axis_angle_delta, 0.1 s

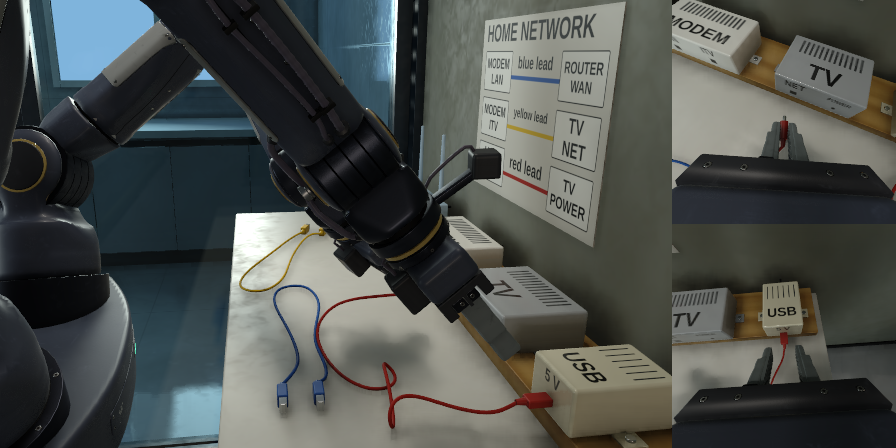R 536 -205 117, 64 -5 -77, -8 -100 0, 32. L 535 22 77, 63 17 -76, 25 -97 -1, 11. Base. Camera 275 -657 372, 22 93 -28, 97 -23 0

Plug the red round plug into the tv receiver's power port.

right position: 0.0 0.0 0.0; rotation: -0.26 -0.79 0.56 0.1
left position: 1.1 -3.8 -0.9; rotation: -0.06 -0.03 -1.00 10.0; gripper: 0.0
base: 0.0 0.0 0.0
